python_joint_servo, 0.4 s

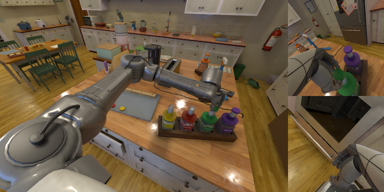R joints 0 16 -73 20 -129 43 2, -20 -319 472, 0 1 -100, -93 -37 0, 30, tips 15 28 134, 25 74 135, 6 74 135, -11 74 131. L joints 81 38 -82 97 55 -57 74, 713 -24 1149, -6 -14 -99, -95 30 2, 32, tips 15 -26 134, 26 -75 135, 7 -74 136, -11 -46 60. Torso joints 895. Base. Head 35 40. Camera 124 48 1603, 62 44 -65, 57 -82 0
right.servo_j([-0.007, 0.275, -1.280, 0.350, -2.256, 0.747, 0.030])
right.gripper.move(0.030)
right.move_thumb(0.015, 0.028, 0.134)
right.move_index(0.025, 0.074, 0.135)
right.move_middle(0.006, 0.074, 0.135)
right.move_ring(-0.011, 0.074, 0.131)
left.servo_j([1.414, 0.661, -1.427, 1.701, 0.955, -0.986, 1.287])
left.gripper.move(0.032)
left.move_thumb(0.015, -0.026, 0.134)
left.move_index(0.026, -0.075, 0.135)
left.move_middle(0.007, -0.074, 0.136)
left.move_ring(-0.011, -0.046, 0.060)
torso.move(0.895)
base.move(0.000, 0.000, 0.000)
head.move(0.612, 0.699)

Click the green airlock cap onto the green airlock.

right.servo_j([-0.006, 0.266, -1.274, 0.332, -2.253, 0.741, 0.018])
left.servo_j([1.446, 0.633, -1.473, 1.694, 0.931, -1.035, 1.299])
left.gripper.move(0.017)
left.move_thumb(0.013, -0.043, 0.130)
left.move_index(0.025, -0.067, 0.133)
left.move_middle(0.007, -0.066, 0.133)
torso.move(0.896)
